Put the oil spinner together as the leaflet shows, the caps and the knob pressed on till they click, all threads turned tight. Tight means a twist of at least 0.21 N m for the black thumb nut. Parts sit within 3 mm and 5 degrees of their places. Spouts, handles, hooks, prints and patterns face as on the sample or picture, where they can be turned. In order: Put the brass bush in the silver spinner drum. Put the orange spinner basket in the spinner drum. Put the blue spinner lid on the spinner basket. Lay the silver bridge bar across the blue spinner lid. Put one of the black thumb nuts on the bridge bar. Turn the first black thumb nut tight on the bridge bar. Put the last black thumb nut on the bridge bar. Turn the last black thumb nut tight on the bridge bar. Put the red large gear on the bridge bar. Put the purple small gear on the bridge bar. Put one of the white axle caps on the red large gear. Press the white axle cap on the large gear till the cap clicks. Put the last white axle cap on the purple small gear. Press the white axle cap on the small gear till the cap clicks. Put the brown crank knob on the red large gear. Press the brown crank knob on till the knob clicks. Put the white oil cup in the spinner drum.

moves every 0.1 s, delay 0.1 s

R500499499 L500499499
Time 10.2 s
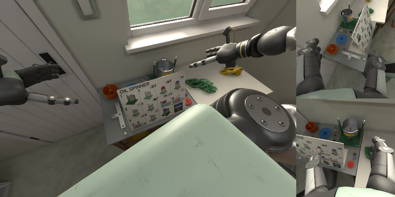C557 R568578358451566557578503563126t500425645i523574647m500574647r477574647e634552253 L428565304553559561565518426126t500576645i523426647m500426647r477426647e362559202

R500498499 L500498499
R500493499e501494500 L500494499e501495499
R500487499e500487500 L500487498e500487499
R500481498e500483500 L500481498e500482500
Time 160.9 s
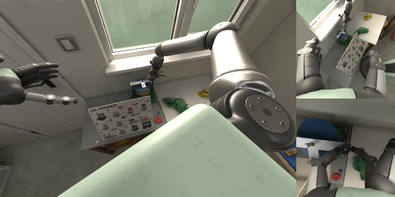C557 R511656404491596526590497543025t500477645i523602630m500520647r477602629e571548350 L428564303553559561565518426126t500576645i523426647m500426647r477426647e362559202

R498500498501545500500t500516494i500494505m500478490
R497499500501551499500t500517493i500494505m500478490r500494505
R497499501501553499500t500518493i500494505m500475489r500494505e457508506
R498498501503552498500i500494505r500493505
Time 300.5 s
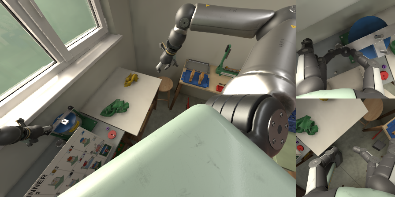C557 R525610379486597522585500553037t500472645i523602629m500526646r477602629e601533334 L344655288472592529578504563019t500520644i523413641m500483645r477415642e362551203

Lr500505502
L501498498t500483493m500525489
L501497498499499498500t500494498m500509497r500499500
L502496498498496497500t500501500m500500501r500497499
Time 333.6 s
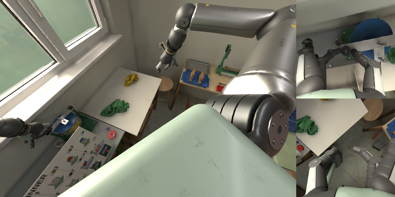C557 R525610379486597522585500553037t500472645i523602629m500526646r477602629e601533333 L344655288475596516562503579024t500523645i523413641m500480646r477415643e362550211

Lt500502500i500498499m500498500r500498499
Lt500506500i500495497m500494500r500495497
Lt500511500i500492495m500488501r500493495
Lt500512500m500487501r500489492
Lt500512500i500491492m500487500r500492494
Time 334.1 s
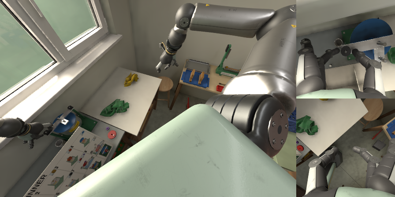C557 R525610379486597522585500553037t500472645i523602629m500526646r477602629e601533333 L344655288475596516562503578035t500528645i523409639m500475646r477411640e362550211

Lt500512500i500492494m500488500
Lt500512500i500493494m500488500r500495496
Lt500512500m500489500r500493494
Lt500508500i500498498
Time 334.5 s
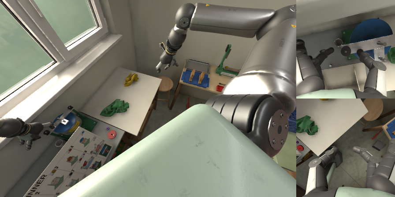C557 R525610379486597522585500553037t500472645i523602629m500526646r477602629e601533333 L344655288475596516562503578067t500543645i523399631m500458647r477402634e362550211

hold
Li500499499r500497497
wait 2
Lr500497497
hold
L500498499
L501497499
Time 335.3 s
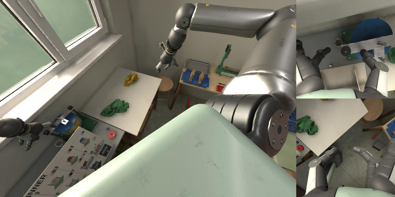C557 R525610379486597522585500553037t500472645i523602629m500526646r477602629e601533333 L344655288475596516562503578078t500549645i523398629m500453647r477400631e362550211

L502488499
L505476499
L518468500
L534466499
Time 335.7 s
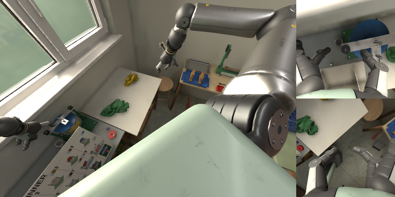C557 R525610379486597522585500553037t500472645i523602629m500526646r477602629e601533333 L345650288475596516562503578078t500549645i523398629m500453647r477400631e362548210

L547466499
L553469500500499499500
L550475500500493497500e503486517
L543481500501484495500e505483523
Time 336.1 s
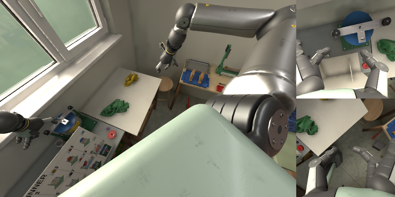C557 R525610379486597522585500553037t500472645i523602629m500526646r477602629e601533334 L362636288475595516562503579078t500549645i523398629m500453647r477400631e363542210

L545481500501476493500e509473530
L552478500501469491500e513464534
L556475500501466491500e518461536
L558474500500465492500e522461536
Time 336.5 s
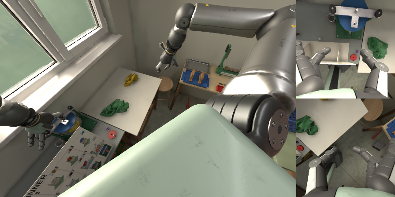C557 R525610379486597522585500553037t500472645i523602629m500526646r477602629e601533333 L386626288480598510526496596078t500549645i523398629m500453647r477400631e368527224

L560478501499464492500e527462538
L560484504499464493500e527474540
L557499510498463494500e524494545
L549519517497464494500e520515548
